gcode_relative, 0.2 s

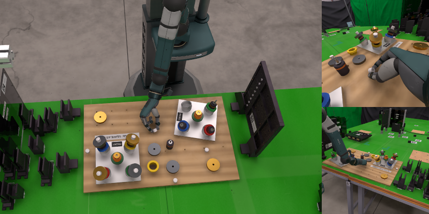R 523 -212 25, 72 21 -66, 28 -96 1, 5, tips 15 32 124, 15 61 126, 7 44 68. Base. Camera 1157 -405 1448, -46 15 -88, 22 97 6

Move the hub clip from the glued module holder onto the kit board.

G91 G1 X-1.5 Y0.6 Z-0.6 A0.9 B-2.3 C-1.2 S0.0
